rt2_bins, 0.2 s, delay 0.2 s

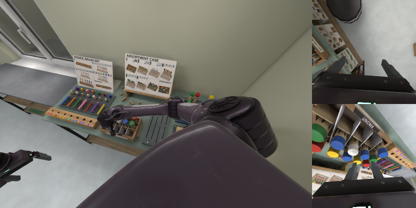R 576 -48 983, 56 -13 -82, 23 97 0, 42. L 510 343 1068, 0 0 -100, 0 100 0, 110. Base. Head -41 54. Camera 113 -45 1633, 44 -38 -81, -65 -76 0

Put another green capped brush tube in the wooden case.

0 110 93 128 128 128 101 159 128 128 128 128 128 128 0 128 128 128 128 128
